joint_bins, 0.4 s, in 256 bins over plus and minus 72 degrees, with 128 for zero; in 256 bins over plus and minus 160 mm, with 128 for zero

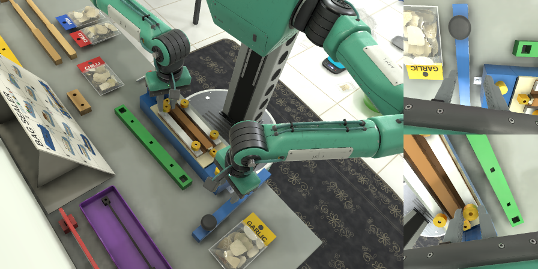R joints 90 12 -89 100 89 -91 -157, 506 56 116, 0 0 -100, 90 -43 0, 25. L joints 100 60 -104 103 94 -84 -151, 572 352 106, -1 0 -100, -23 -97 1, 45. Torso joints 536. Base. Camera 966 497 854, -50 -33 -80, -68 72 13

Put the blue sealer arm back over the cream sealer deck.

128 128 128 128 128 128 128 1 122 127 125 122 124 135 140 105 127 128 128 128
